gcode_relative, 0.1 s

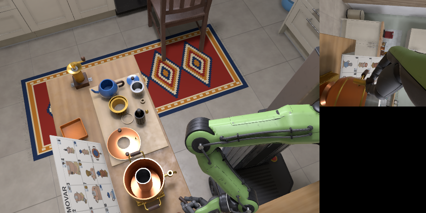R 141 -556 228, -63 -58 -52, 65 -75 6, 1, tips 16 35 123, 16 57 124, 7 45 62, -10 43 55. Camera 241 -661 1249, -44 9 -89, 21 98 -1

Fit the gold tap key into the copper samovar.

G91 G1 X-13.0 Y1.1 Z-5.6 A0.3 B0.1 C-1.5 S0.2
